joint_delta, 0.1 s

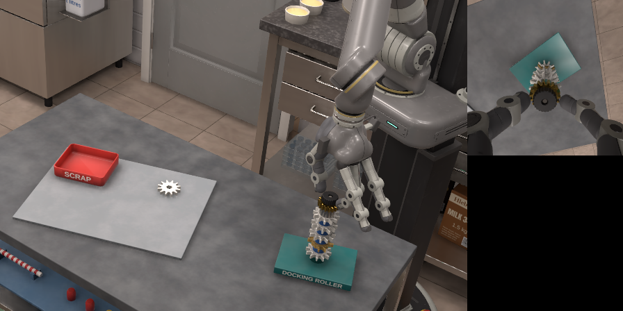R joints 2 23 35 106 -34 66 -67, 518 226 207, 1 0 -100, 2 100 0, 39, tips 0 -32 176, 30 125 157, 0 30 178, -30 125 157. Torso joints 840. Camera 1533 1015 1154, -56 -60 -57, -78 62 10

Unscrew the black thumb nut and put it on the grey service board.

R463490451501531492734501t500500500i500500500m500500500r500501500
